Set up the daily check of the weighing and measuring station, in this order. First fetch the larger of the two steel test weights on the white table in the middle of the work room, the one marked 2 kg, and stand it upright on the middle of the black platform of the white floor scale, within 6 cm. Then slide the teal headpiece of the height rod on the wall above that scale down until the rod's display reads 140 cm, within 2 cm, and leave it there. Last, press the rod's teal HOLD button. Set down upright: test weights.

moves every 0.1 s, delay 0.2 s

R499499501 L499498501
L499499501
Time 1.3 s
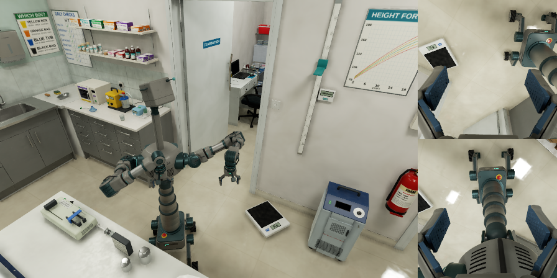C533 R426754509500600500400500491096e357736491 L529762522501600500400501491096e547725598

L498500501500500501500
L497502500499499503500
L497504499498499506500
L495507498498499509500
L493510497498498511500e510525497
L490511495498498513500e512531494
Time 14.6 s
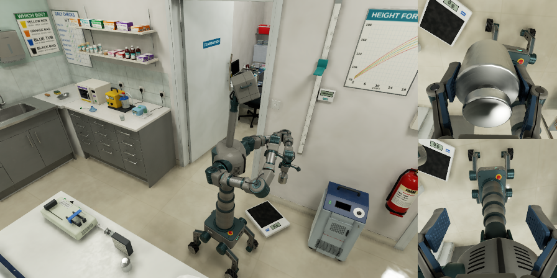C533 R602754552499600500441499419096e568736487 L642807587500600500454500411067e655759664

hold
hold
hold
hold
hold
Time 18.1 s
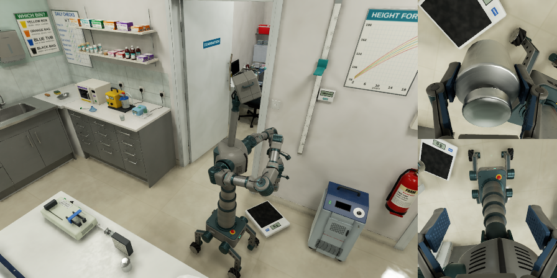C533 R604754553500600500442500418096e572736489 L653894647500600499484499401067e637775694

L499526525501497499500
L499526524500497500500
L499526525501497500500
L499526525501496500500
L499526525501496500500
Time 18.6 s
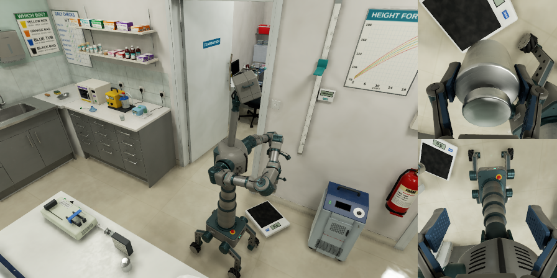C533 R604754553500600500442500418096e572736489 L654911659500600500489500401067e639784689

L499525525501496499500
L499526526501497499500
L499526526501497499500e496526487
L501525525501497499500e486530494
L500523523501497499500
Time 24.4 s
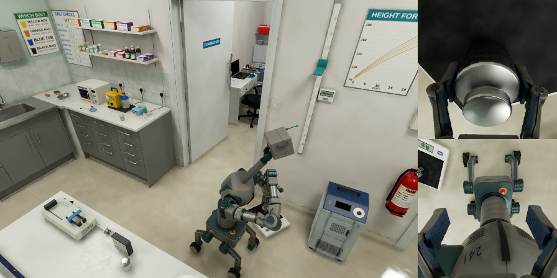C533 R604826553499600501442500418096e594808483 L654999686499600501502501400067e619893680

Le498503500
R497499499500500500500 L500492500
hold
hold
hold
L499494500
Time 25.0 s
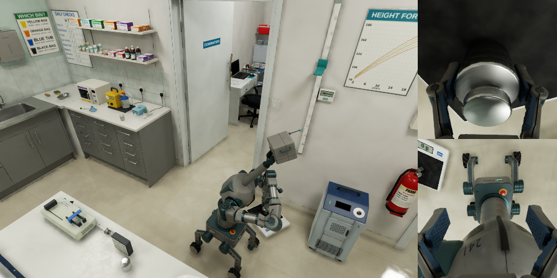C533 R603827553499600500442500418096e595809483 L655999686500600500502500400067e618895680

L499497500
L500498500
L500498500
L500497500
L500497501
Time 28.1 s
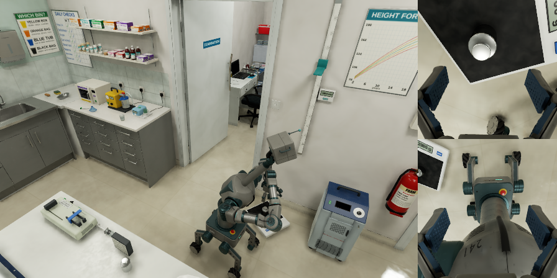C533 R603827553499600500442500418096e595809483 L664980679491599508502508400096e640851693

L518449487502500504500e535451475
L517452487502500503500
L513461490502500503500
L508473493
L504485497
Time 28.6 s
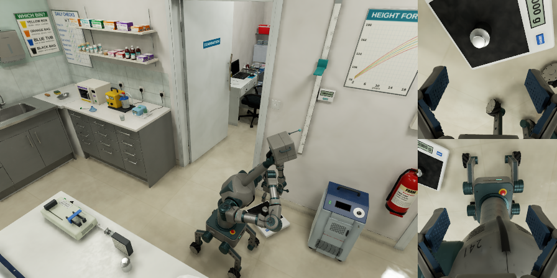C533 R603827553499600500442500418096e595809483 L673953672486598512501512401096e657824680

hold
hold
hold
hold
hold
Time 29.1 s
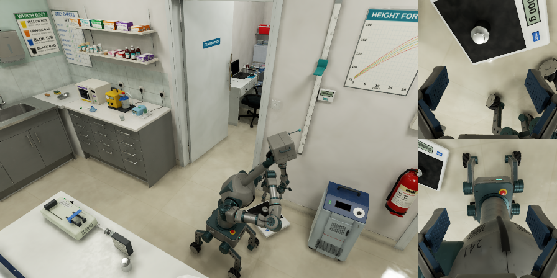C533 R603827553499600500442500418096e595809483 L674950671484598512501512401096e657821679

L498498499
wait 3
R498497500 L500497500
R498494500e499497501 L500493499e495503507
R498489500500500499500e497492501 L500489499e490501512
R497485501e495487501 L500484499e488499514
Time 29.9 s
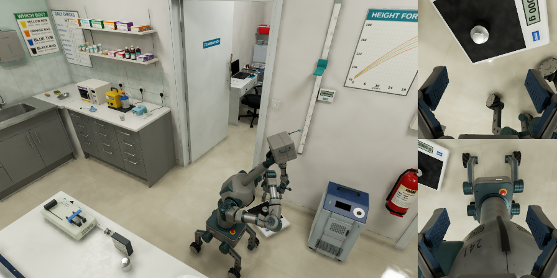C533 R603827553499600500442500418096e595808484 L674950671484598512501512401096e657821679

R497482501e494485502 L499481500e487496514
R498478500499500500500e492480503 L500477499500500499500e485492515
R498474500499500499500e491477503 L500474500e485490515
R498471500e491476503 L499471500e486488513
R499471500e492477503 L499470500500500500500e487486512
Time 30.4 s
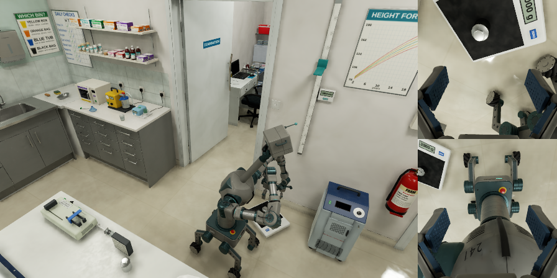C533 R603816554501600499442500418096e590797485 L675939670486598511501512401096e651815685

R499474500e492478503 L498473499e487489512
R498475500e492478502 L499474500e488491512
R498476499e492479502 L499475500e487493512
R499476499e493479502 L499476500500500500500e487494511
R499479500e494481503 L499478500e489495510
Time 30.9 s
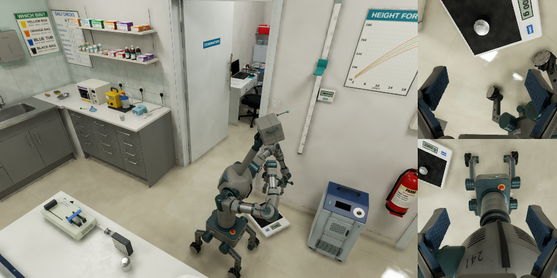C533 R602803554501600499442500418096e585784486 L675926670485598511501511401096e644806691

R499480500e495482503 L499479500e490495508
R499480499e494482503 L499479500e490495508
R498479499e495482503 L498479500e490495508
R498479500e495482503 L498479500e491495507
R499480500e495482503 L499479500e492495506
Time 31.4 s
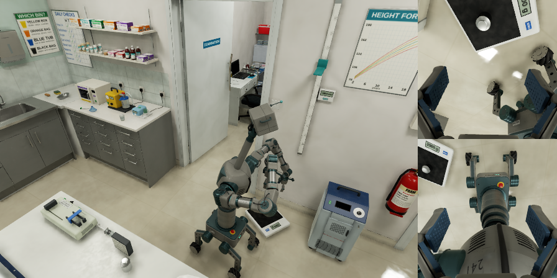C533 R602792553501600499442500418096e581773487 L675915670485598511501511401096e640800695

R499482500e496483503 L499481500e492496506
R499482500e496484503 L498481500e492496505
R499479499e496482503 L498478500e493494505
R499477499e495480503 L499476500e492492505
R498478499e495479503 L498477500e492493504
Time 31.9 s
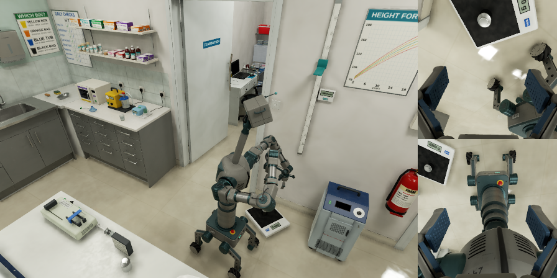C533 R603782554501600499442500418096e578763488 L675906670485598511501511401096e636794698

R499477500e495479503 L498476501e493492504
R499477500e496479503 L499477500e494492503
R499479499500500500500e497481503 L498479501e494493502
R499479499e497481503 L499477500500500500500e495492502
R499478499e497480503 L498477500e495491502
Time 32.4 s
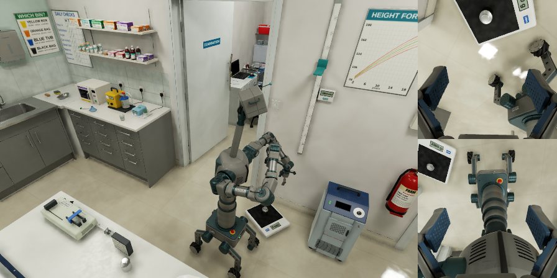C533 R603770554501600499442500418096e575752488 L675894671485598511501511401096e633787700

R498479499e497481503 L498478500e496491501
R499480499e498482503 L498479500501500500500e496491501
R499481500501500500500e498482503 L498480500e496492500
R499483500e498483502 L498482500e496494500
R499487499500500500500e499486502 L499486501500500500500e496497500
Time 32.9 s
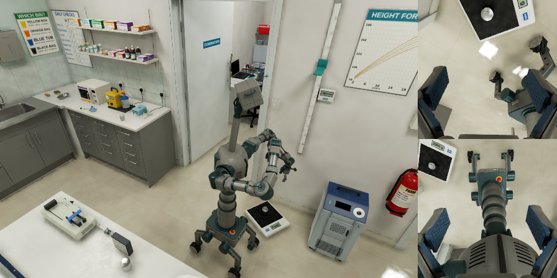C533 R603759553500600500442500418096e573741489 L674882671485598512501512401096e630779701

R499491499e500491502 L498491501e497500499
L499494500
L499497499500500500500
L498498499
R498497500500500500500
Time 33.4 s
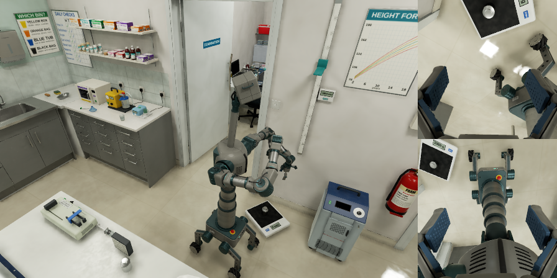C533 R603756553500600500442500418096e573737489 L674879671484598512501512401096e629778701

hold
L499496500
L503489499500500497500
L508478498500499494500
L513464497500499490500
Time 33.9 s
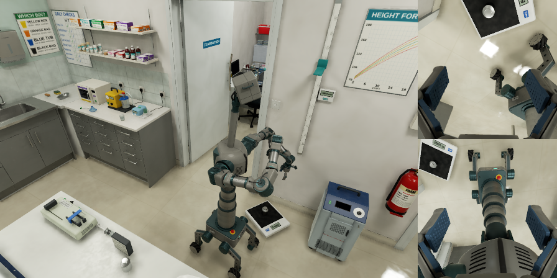C533 R603756553500600500442500418096e573737489 L675877671486598512501512401096e630775701

L518453496500499487500
L520448495500499485500
L520446494500498485497
L519446494499498485500
L519445495499499485489
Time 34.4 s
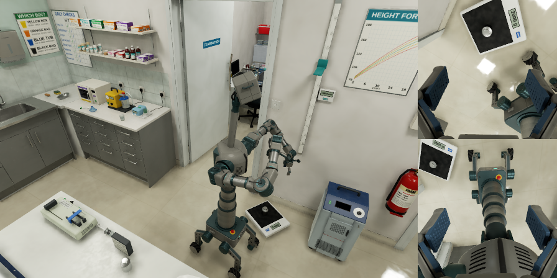C533 R603756553500600500442500418096e573737489 L685854668509599512507511401094e632747699

L517445495500499485500
L516445495500498484488
L515445495500498484500
L515444495500499484489
L513444495500499485500
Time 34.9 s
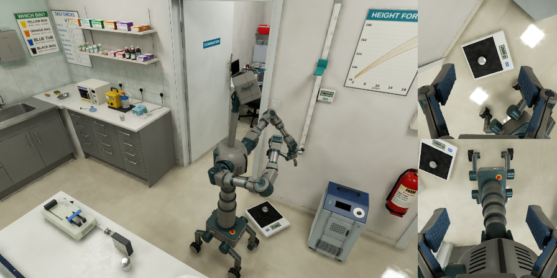C533 R603756553500600500442500418096e573737489 L693828666535593512512508401074e624724696

L512444495500498484489
L511444496500498484500
L510443496500498484489
L509443496500498485500
L508443496501498485489e482487498
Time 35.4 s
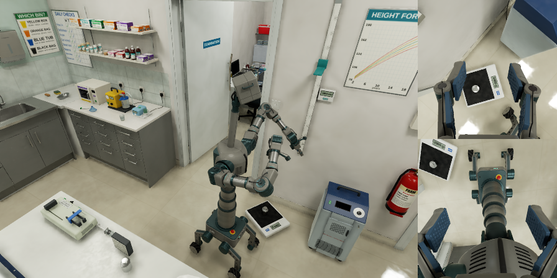C533 R603755553500600500442500418096e573737489 L700799663560579513517503401054e611712696

L507443496502497487500e485490498
L506443496504496489489e490497502
L504442497505495490500e494500503
L503442497505494491489e498501502
L502442497505494491500e500501500
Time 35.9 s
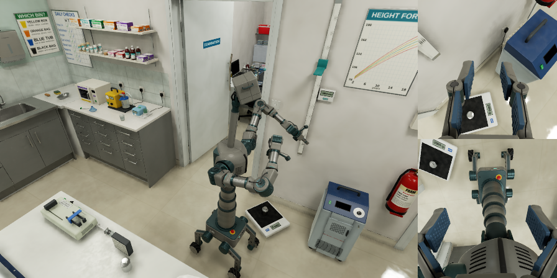C533 R603755553500600500442500418096e573737489 L705769661576562519523502403028e602708696

L501443497504494491489e502501500
L500443497505494491500e503499498
L498442498505494491488e504498497
L497442498505495491500e505497495
L497442498505495491500e506497495
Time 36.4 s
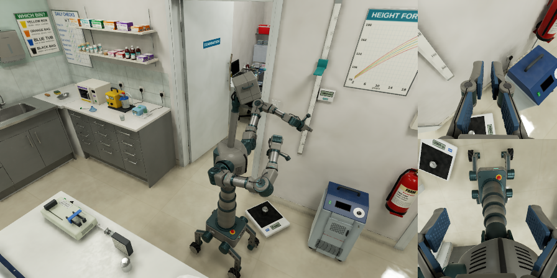C533 R603756553500600500442500418096e573737489 L705738660582547532534505406007e602707696

L495443498505494491500e510499495
L494442498505494490500e507494491
L494443499505494491500e507493490
L492442498505494491500e508493490
L491442498505495491500e509494489
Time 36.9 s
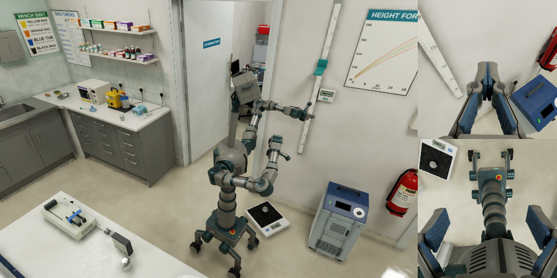C533 R603755553500600500442500418096e573737489 L703705659584529545545506411000e604704692

L491442499505495490500e509494488
L491443499505494491500e510493487
L490443499505494491500e510491485
L490442498505494491500e510491483
L490442498506494490500e510491481
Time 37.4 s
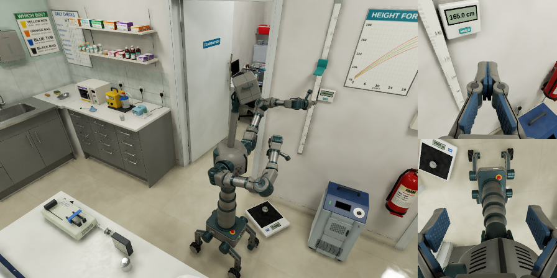C533 R603755553500600500442500418096e573737489 L698675658582512555555505417000e607700686

L491443498506495490500e509491480
L490442499506495490500e511492479
L490443499505495491500e515493478
L490446498505495491500e516494476
L492456499505495492500e512495479
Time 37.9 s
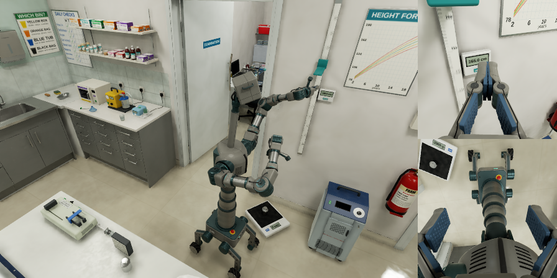C533 R603755553500600500442500418096e573737489 L693645658577494563564502423000e612694674

L494469499504496494500e508496484
L496482499e505499492
hold
hold
hold
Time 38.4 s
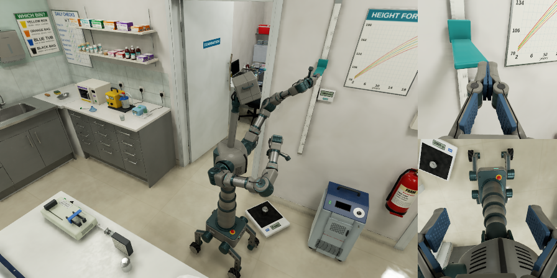C533 R603755553500600500442500418096e573737489 L691631657573486567568500426000e615692667

L500491504e506502496
L502484508e509502492
L505480515501500499500
L508480522
L512486528
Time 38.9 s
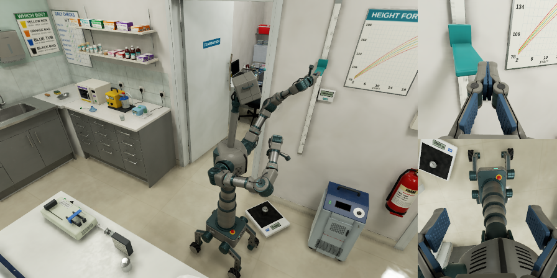C533 R603755553500600500442500418096e573737489 L693626661573485567568500426000e617692665

L514494530
L513503527
L510509521
L504514512
L500519504
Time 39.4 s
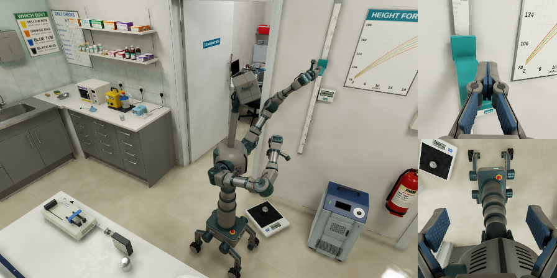C533 R603755553500600500442500418096e573737489 L701625675573485567568500426000e619695667

L498524500
L498529499
L499537500
L499544501
L500548501
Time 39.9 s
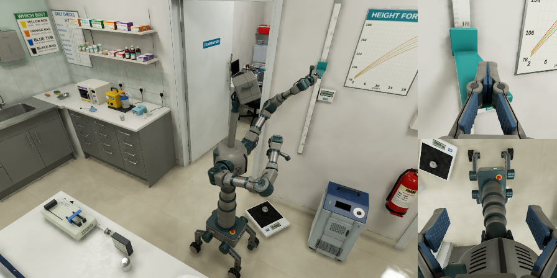C533 R603755553500600500442500418096e573737489 L701638676573484567568500426000e620704680

L500549501
L500549500
L500549500
L499548501
L499547501
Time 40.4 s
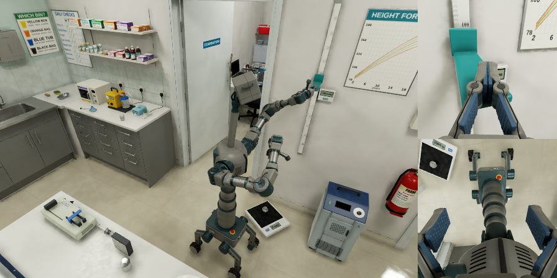C533 R603755553500600500442500418096e573737489 L701664676573483566567500426000e624721693

L499545500
L499540500
L499530500
L500519500
L499509501
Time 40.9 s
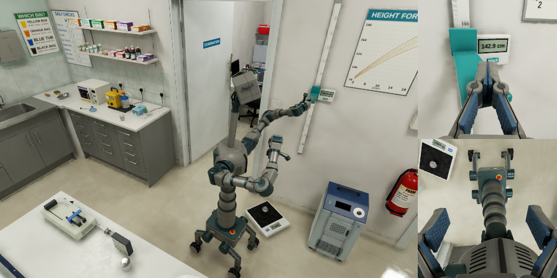C533 R603755553500600500442500418096e573737489 L701687676573484567567500426000e628738699

hold
hold
hold
hold
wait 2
L497498499
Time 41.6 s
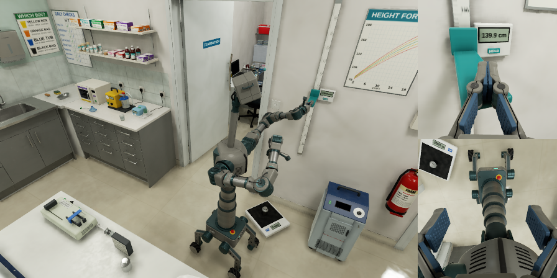C533 R603755553500600500442500418096e573737489 L702691676572484567568500427000e628740700

hold
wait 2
L502492497500500501500
L509486493
L522487489501497499500
L534492487503493498500
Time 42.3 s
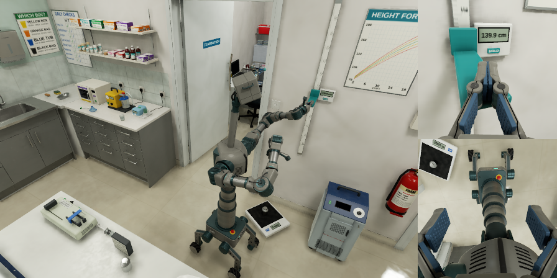C533 R603755553500600500442500418096e573737489 L703690676573485567568500427000e628735698

L544499489505490497500
L548504495506489496500
L544509512507489495500
L536512529507489495500
L526513543506489496500
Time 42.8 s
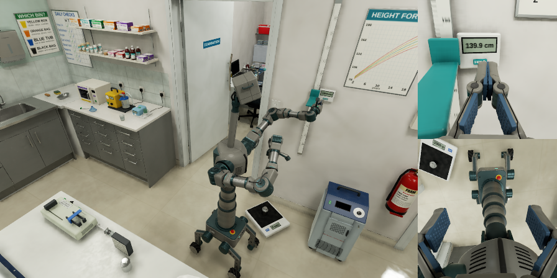C533 R603756553500600500442500418096e573737489 L727689672558475578581501441000e636721681

L518513548506490497500
L514513546505491497500
L511511541505492497500
L508507530504494498500
L504504519502496498500
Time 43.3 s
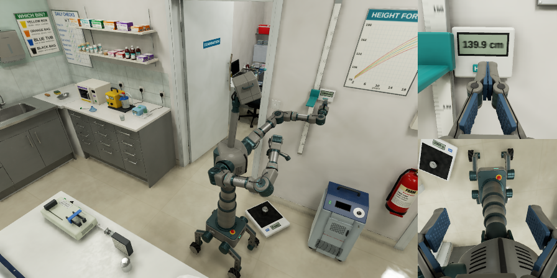C533 R603755553500600500442500418096e573737489 L739697695540464584590501457000e642726677

L500501509
hold
hold
hold
hold
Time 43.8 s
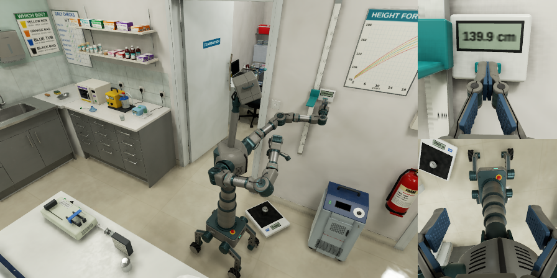C533 R603755553500600500442500418096e572737489 L741698700536461585592500460000e644728676

hold
L498498501501500500500
L498497503
L499497504
L500497504
L500497504
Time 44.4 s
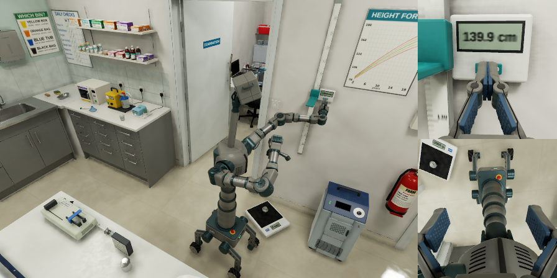C533 R603755553500600500442500418096e572737489 L742698702536461584592500461000e644728676

L500497504
L499497504
L499498504
L500498505
L500498506
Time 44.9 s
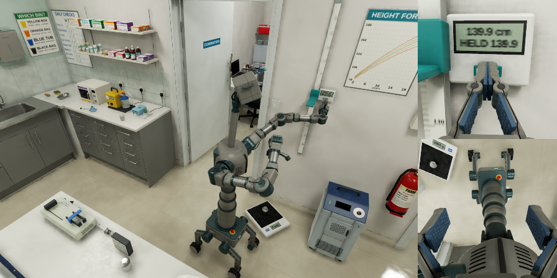C533 R603755553500600500442500418096e573737489 L743698703536461584592500460000e644728675

L497498500
hold
hold
hold
hold
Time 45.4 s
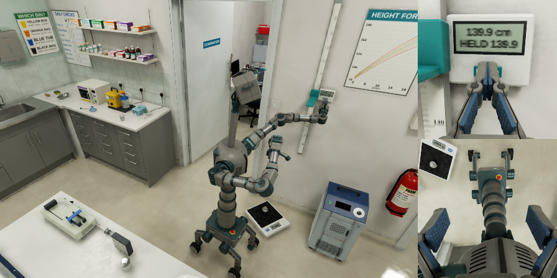C533 R603755553500600500442500418096e573737489 L743698703537461584592500460000e645728675

hold
L492501491
L487505481
L485512471500504500500
L484518463500508500500
L483522460500509500500
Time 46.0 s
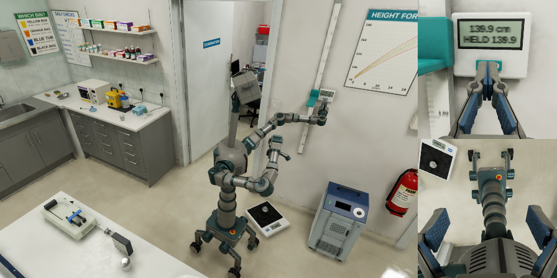C533 R603755553500600500442500418096e573737489 L739702694540461583590501456000e642729679

L484524460500509500540
L486524461500509500540
L486522463500509499540
L488517471500507499540
L491511481500505500540
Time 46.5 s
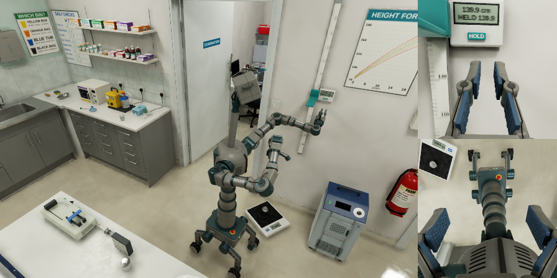C533 R603755553500600500442500418096e573737489 L732715676553461575582501443037e640733685

L495504490500502500540
hold
hold
hold
hold
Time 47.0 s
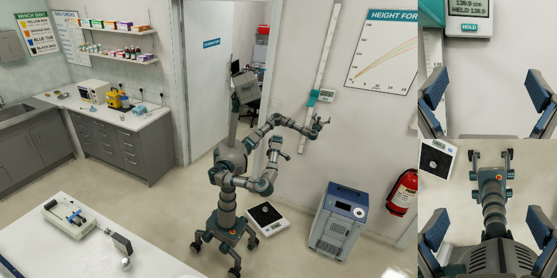C533 R603755553500600500442500418096e573737489 L730718671556461573579501439096e640734685

hold
hold
hold
hold
hold
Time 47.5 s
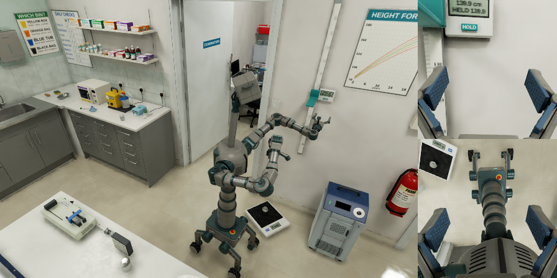C533 R603755553500600500442500418096e573737489 L730718671556461573580501439096e640734685

hold
hold
hold
hold
hold
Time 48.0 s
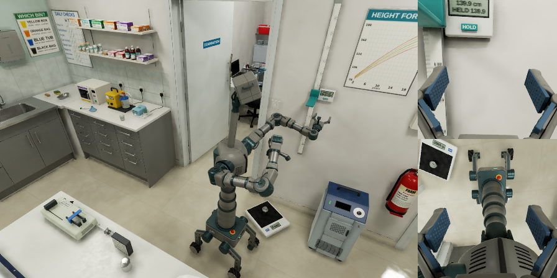C533 R603755553500600500442500418096e573737489 L730718671556461573580501439096e640734685

done
